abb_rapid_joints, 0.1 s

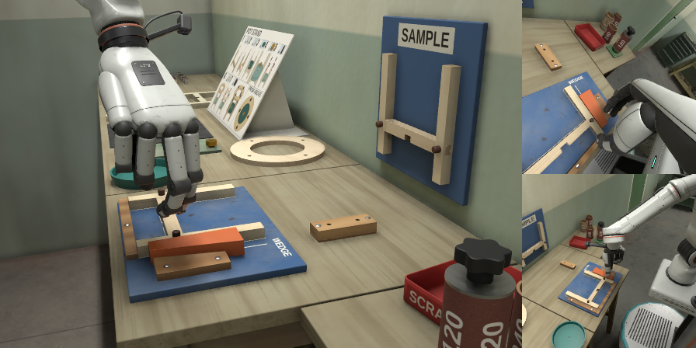R joints -40 7 121 -48 77 99, 428 203 103, -12 15 -98, 37 -91 -19, 54, tips 21 29 177, 33 104 179, 9 104 178, -14 57 94, -30 56 85. Torso joints 501. Base. Camera 392 -500 362, 24 91 -33, 97 -26 -2
MoveAbsJ [-39.9,7.4,121.1,-48.4,77.1,99.1], vmax, fine, tool0;
g_MoveTo 54.0;
Set_thumb [21.1,28.8,176.7];
Set_index [33.2,104.0,178.5];
Set_middle [9.2,104.1,178.1];
Set_ring [-14.1,57.3,94.0];
Set_little [-30.4,55.6,84.7];
Set_torso [500.5];
Set_base [0.0,0.0,0.0];

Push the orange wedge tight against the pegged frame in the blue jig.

MoveAbsJ [-39.6,8.6,120.4,-42.3,81.1,106.5], vmax, fine, tool0;
g_MoveTo 54.1;
Set_thumb [21.3,29.3,176.8];
Set_index [33.8,103.9,178.4];
Set_middle [9.2,104.7,178.2];
Set_ring [-14.1,57.2,94.4];
Set_little [-30.0,55.2,84.7];
Set_base [-0.2,0.0,0.0];
